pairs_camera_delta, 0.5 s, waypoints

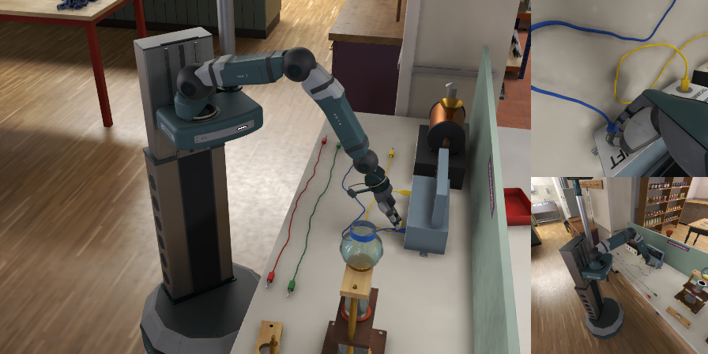R 412 157 1850, 43 85 -31, 30 19 93, 5, tips 17 32 124, 17 57 125, 7 46 63. Base. Camera 1970, -2 -84 -54

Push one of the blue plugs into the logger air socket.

position x=-4 y=-5 z=+2 rotation rx=+0.1 ry=+0.1 rz=-0.1 grip=+10 thumb thumb_x=-1 thumb_y=-8 thumb_z=+0 index index_x=-3 index_y=+9 index_z=+0 middle middle_x=+0 middle_y=-1 middle_z=+2 | base forward=+0 left=+0 turn_left=+0.0
